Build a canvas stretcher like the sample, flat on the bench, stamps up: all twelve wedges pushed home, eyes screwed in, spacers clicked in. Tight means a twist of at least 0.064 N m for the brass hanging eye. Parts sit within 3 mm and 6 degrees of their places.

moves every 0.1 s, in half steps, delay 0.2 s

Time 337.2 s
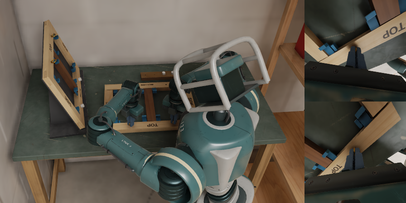C543 R537782519500600500588500453003e598725565 L489783516500600499570500429003e464716446

L496508497498616500500
L496508497500616500500
L496508499500616500500
L496508499498616500500
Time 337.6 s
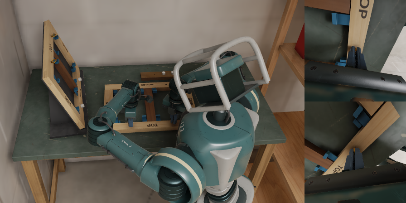C543 R537782519500600499588500452003e598725565 L489783516500600499501499400003e464717446

L496508499498616500500
L496508499500616500500
L498508500500612500500
L498508502500590500500
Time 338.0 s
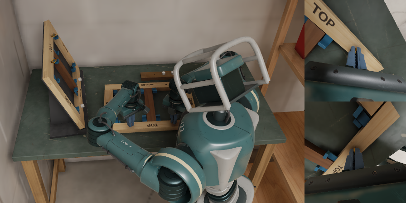C543 R537782520500600499588500452003e598725565 L489783516501600499423500436003e464717445

L498508502500564500500
L498508502500536500500
hold
hold
